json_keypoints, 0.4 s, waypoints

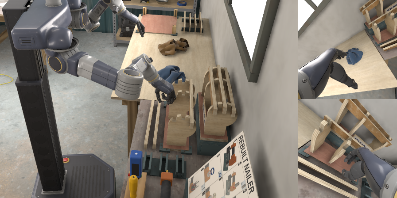R 510 -106 934, 0 0 -100, 98 -19 0, 25, tips 15 27 124, 23 67 125, 6 67 126, -10 39 65, -22 39 60. L 372 287 1104, 0 0 -100, -100 0 0, 96, tips 15 12 123, 21 -106 124, 4 -106 125, -13 -107 122, -28 -104 102. Base. Camera 290 -1307 1816, 10 81 -58, 99 -10 3
{"right": {"points": [510.2, -105.6, 1053.7, 488.0, -101.3, 933.7, 532.4, -109.9, 933.7], "thumb": [15.3, 26.5, 123.8], "index": [23.4, 66.7, 125.0], "middle": [6.2, 66.8, 125.6], "ring": [-9.7, 39.2, 64.8], "little": [-21.7, 38.7, 59.6]}, "left": {"points": [372.0, 287.4, 1223.8, 313.6, 287.2, 1104.0, 429.6, 287.2, 1103.6], "thumb": [15.0, 12.0, 123.1], "index": [21.1, -105.7, 124.2], "middle": [4.0, -106.2, 125.3], "ring": [-12.5, -106.9, 121.5], "little": [-28.1, -104.4, 102.2]}, "base": [0.0, 0.0, 0.000]}

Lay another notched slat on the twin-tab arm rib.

{"right": {"points": [482.4, -99.2, 966.4, 459.8, -95.8, 846.4, 504.8, -104.1, 846.5], "thumb": [14.5, 25.8, 124.8], "middle": [6.1, 67.2, 125.6], "ring": [-9.7, 39.7, 65.7], "little": [-21.0, 39.4, 58.8]}, "left": {"points": [371.7, 287.1, 1223.8, 313.4, 287.0, 1103.9, 429.4, 287.0, 1103.6]}, "base": [0.3, -0.4, 0.001]}
